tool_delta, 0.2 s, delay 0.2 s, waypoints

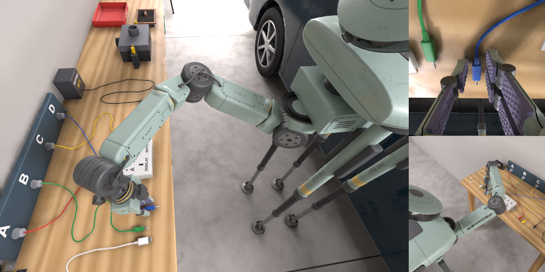R -154 629 178, 18 98 3, -15 0 99, 24. Base. Camera 1532, 4 81 58, 100 -4 0

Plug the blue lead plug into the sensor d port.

R500500500500500500476 B500500500
